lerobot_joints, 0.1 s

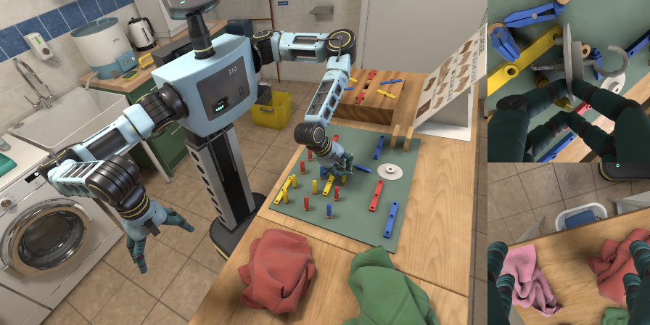R joints -49 84 66 114 -86 108 110, 361 -441 257, 0 0 -100, 0 100 0, 112, tips 19 -66 131, 19 66 131, -19 66 131, -19 -66 131. L joints 93 22 -115 102 -113 91 160, 470 144 82, 27 45 -85, 17 85 50, 0, tips 19 8 130, 19 -5 131, -19 -5 130, -19 4 129. Torso joints 727. Base. Camera 796 -450 776, -62 40 -68, 67 71 -19
{"right_j1.pos": -48.6, "right_j2.pos": 84.3, "right_j3.pos": 66.3, "right_j4.pos": 114.1, "right_j5.pos": -86.2, "right_j6.pos": 107.6, "right_j7.pos": 109.8, "right_grip.pos": 100, "right_thumb_x.pos": 18.6, "right_thumb_y.pos": -65.8, "right_thumb_z.pos": 131.2, "right_index_x.pos": 18.6, "right_index_y.pos": 65.7, "right_index_z.pos": 131.2, "right_middle_x.pos": -18.6, "right_middle_y.pos": 65.7, "right_middle_z.pos": 131.2, "right_ring_x.pos": -18.6, "right_ring_y.pos": -65.7, "right_ring_z.pos": 131.2, "left_j1.pos": 93.0, "left_j2.pos": 21.8, "left_j3.pos": -115.4, "left_j4.pos": 102.2, "left_j5.pos": -112.5, "left_j6.pos": 90.6, "left_j7.pos": 160.3, "left_grip.pos": 0, "left_thumb_x.pos": 18.6, "left_thumb_y.pos": 7.7, "left_thumb_z.pos": 129.9, "left_index_x.pos": 18.6, "left_index_y.pos": -5.3, "left_index_z.pos": 130.7, "left_middle_x.pos": -18.6, "left_middle_y.pos": -5.3, "left_middle_z.pos": 130.1, "left_ring_x.pos": -18.6, "left_ring_y.pos": 3.6, "left_ring_z.pos": 129.5, "t1.pos": 726.6, "forward.pos": 0.0, "left.pos": 0.0, "turn_left.pos": 0.0}

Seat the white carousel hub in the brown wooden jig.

{"right_j1.pos": -48.6, "right_j2.pos": 84.3, "right_j3.pos": 66.3, "right_j4.pos": 114.1, "right_j5.pos": -86.2, "right_j6.pos": 107.6, "right_j7.pos": 109.7, "right_grip.pos": 100, "right_thumb_x.pos": 18.6, "right_thumb_y.pos": -65.8, "right_thumb_z.pos": 131.2, "right_index_x.pos": 18.6, "right_index_y.pos": 65.7, "right_index_z.pos": 131.2, "right_middle_x.pos": -18.6, "right_middle_y.pos": 65.7, "right_middle_z.pos": 131.2, "right_ring_x.pos": -18.6, "right_ring_y.pos": -65.7, "right_ring_z.pos": 131.2, "left_j1.pos": 93.6, "left_j2.pos": 21.6, "left_j3.pos": -114.7, "left_j4.pos": 102.8, "left_j5.pos": -111.7, "left_j6.pos": 91.5, "left_j7.pos": 160.5, "left_grip.pos": 0, "left_thumb_x.pos": 19.1, "left_thumb_y.pos": 0.2, "left_thumb_z.pos": 126.4, "left_index_x.pos": 18.6, "left_index_y.pos": 6.1, "left_index_z.pos": 123.7, "left_middle_x.pos": -18.6, "left_middle_y.pos": 5.7, "left_middle_z.pos": 123.1, "left_ring_x.pos": -18.6, "left_ring_y.pos": -7.4, "left_ring_z.pos": 123.0, "t1.pos": 726.7, "forward.pos": 0.0, "left.pos": 0.0, "turn_left.pos": 0.0}
